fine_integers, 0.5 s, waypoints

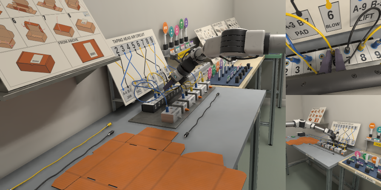R 989 -232 67, 72 -1 -70, 0 -100 2, 10. Base. Camera 405 953 458, 50 -81 -30, -86 -50 -9
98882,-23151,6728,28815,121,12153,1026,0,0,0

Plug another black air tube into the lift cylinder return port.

98485,-23130,7318,28795,108,12205,2226,3,23,2
